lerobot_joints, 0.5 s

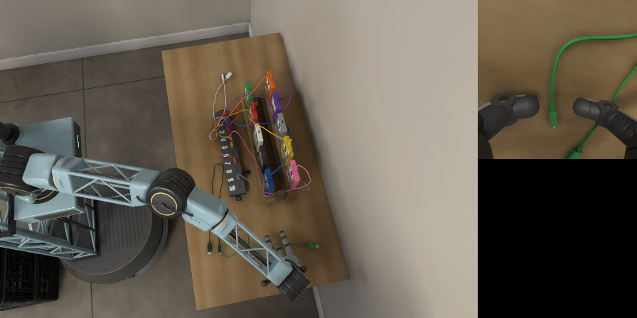R joints 19 78 -40 47 -124 -72 29, 850 -438 11, 10 21 -97, -12 97 20, 38, tips 0 -33 158, 30 124 157, 0 28 160, -30 122 160. Torso joints 513. Base. Camera 659 -485 1420, 7 34 -94, 98 -20 0
{"j1.pos": 19.0, "j2.pos": 78.4, "j3.pos": -39.5, "j4.pos": 46.6, "j5.pos": -124.0, "j6.pos": -72.1, "j7.pos": 29.3, "grip.pos": 25, "thumb_x.pos": 0.0, "thumb_y.pos": -32.6, "thumb_z.pos": 158.2, "index_x.pos": 30.3, "index_y.pos": 123.9, "index_z.pos": 157.2, "middle_x.pos": 0.0, "middle_y.pos": 28.3, "middle_z.pos": 160.3, "ring_x.pos": -30.3, "ring_y.pos": 121.8, "ring_z.pos": 159.6, "t1.pos": 513.2, "forward.pos": 0.0, "left.pos": 0.0, "turn_left.pos": 0.0}

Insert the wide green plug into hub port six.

{"j1.pos": 18.9, "j2.pos": 77.1, "j3.pos": -39.9, "j4.pos": 47.0, "j5.pos": -124.1, "j6.pos": -73.5, "j7.pos": 29.5, "grip.pos": 24, "thumb_x.pos": 0.0, "thumb_y.pos": -31.0, "thumb_z.pos": 158.4, "index_x.pos": 30.3, "index_y.pos": 124.3, "index_z.pos": 156.9, "middle_x.pos": 0.0, "middle_y.pos": 28.4, "middle_z.pos": 160.2, "ring_x.pos": -30.3, "ring_y.pos": 125.8, "ring_z.pos": 155.6, "t1.pos": 513.2, "forward.pos": 0.0, "left.pos": 0.0, "turn_left.pos": 0.0}
